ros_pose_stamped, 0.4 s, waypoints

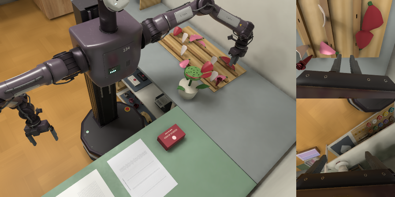R 69 -449 685, 42 0 -91, 42 89 19, 110. L 331 734 856, 11 -8 -99, 15 99 -6, 23. Base. Camera 760 -383 1822, -43 41 -81, 60 79 8
right_pose: {position: {x: 0.0688, y: -0.4492, z: 0.6853}, orientation: {x: 0.233, y: 0.948, z: 0.050, w: 0.209}}
right_gripper: {position: 0.1100}
left_pose: {position: {x: 0.3309, y: 0.7340, z: 0.8559}, orientation: {x: 0.073, y: 0.995, z: -0.035, w: 0.059}}
left_gripper: {position: 0.0232}
base: {forward: 0.0000, left: 0.0000, turn_left: 0.000}

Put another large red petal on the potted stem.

right_pose: {position: {x: 0.0689, y: -0.4493, z: 0.6852}, orientation: {x: 0.234, y: 0.948, z: 0.051, w: 0.209}}
left_pose: {position: {x: 0.2065, y: 0.8045, z: 0.8209}, orientation: {x: -0.081, y: 0.997, z: -0.010, w: 0.006}}
base: {forward: 0.0000, left: -0.0001, turn_left: 0.000}
